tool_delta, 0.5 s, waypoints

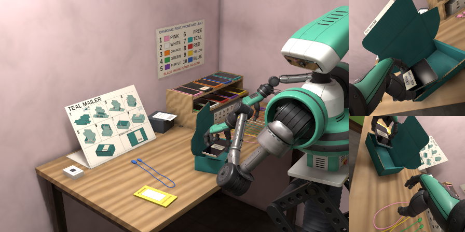R 343 789 1875, -12 99 8, -97 -10 -22, 63, tips 15 8 124, 24 85 125, 7 86 125, -10 40 66, -21 39 59. L 174 803 1610, -5 100 0, 85 5 -53, 69, tips 15 -7 124, 23 -90 125, 6 -91 125, -10 -43 56, -22 -41 51. Base. Camera 921, -1 38 93, 100 2 0

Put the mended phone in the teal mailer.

R500500500500500500499t500500500i500500500m500500500r500500500l500500500 L568489501498501481485t501476498i500511500m500512499r500500500l500500500
